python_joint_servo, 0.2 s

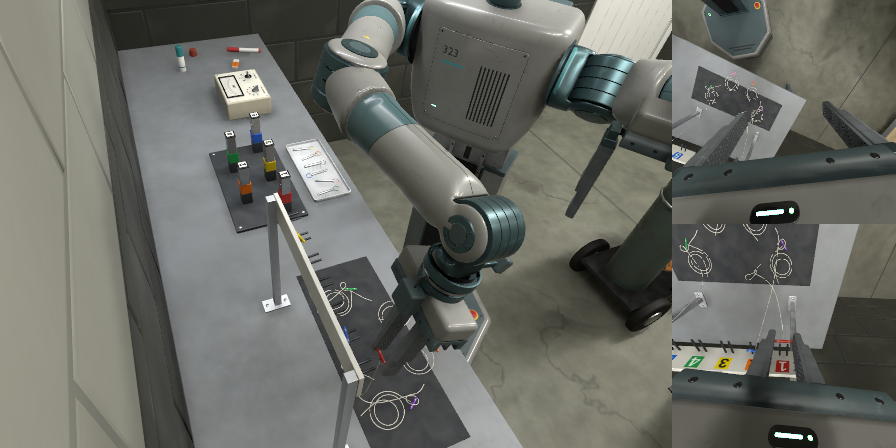R joints 102 -15 -99 49 -90 93 -77, 715 137 312, 22 -19 -96, 66 75 0, 29. L joints 133 58 -101 111 121 -105 55, 472 341 494, 0 0 -100, 0 100 0, 128. Torso joints 784. Camera 1043 225 921, -60 -34 -72, -54 84 5
right.servo_j([1.783, -0.255, -1.727, 0.851, -1.572, 1.615, -1.339])
right.gripper.move(0.029)
left.servo_j([2.320, 1.007, -1.760, 1.939, 2.106, -1.841, 0.967])
left.gripper.move(0.128)
torso.move(0.784)

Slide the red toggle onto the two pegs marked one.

right.servo_j([1.775, -0.255, -1.733, 0.799, -1.579, 1.605, -1.391])
right.gripper.move(0.024)
left.servo_j([2.319, 1.009, -1.760, 1.938, 2.106, -1.841, 0.965])
